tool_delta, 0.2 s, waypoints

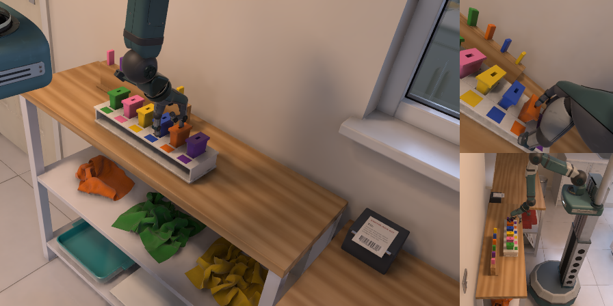R -66 619 953, 0 100 1, 70 0 71, 43, tips 15 7 124, 15 86 126, 7 44 74. Camera 737, 9 58 81, 99 -15 0

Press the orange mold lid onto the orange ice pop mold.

R500500516501500501501t500500500i500500500m500500499
